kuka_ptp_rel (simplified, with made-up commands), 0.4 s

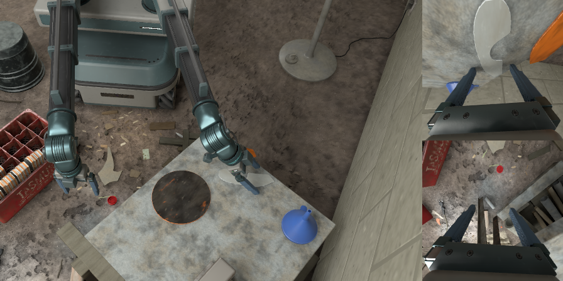R joints -14 177 208 0 -90 14, 813 14 298, 0 0 -100, 0 100 0, 80. L joints 19 149 185 -33 -78 73, 751 542 341, 2 58 -82, -100 4 0, 80. Torso joints 46. Camera 1325 374 1386, -56 2 -83, -5 100 6

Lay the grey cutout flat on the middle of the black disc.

L: PTP_REL {A1 0.06, A2 0.7, A3 0.7, A4 0.11, A5 -0.27, A6 -0.32}
L: GRIP(39.9)
